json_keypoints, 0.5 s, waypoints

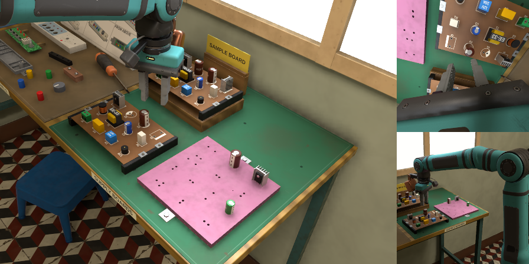R 650 142 82, 0 1 -100, -52 85 1, 35. Camera 219 -410 561, 56 53 -63, 73 -68 7
{"arm": {"points": [650.3, 141.8, 201.6, 664.2, 119.2, 81.5, 635.6, 165.7, 81.8]}}

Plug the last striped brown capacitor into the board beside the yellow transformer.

{"arm": {"points": [682.4, 4.6, 201.3, 708.7, -4.1, 81.4, 657.0, 13.2, 81.2]}}
